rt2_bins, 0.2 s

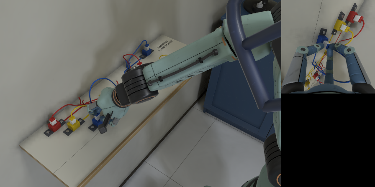R 499 124 54, 62 -3 -79, 76 -21 61, 11, tips 0 -21 147, 13 5 146, 2 5 143. Base. Camera 65 558 728, 39 -60 -70, -84 -55 0

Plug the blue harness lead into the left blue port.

0 127 128 124 128 128 128 236 128 128 128 128 128 128 128 128 128 128 128 128
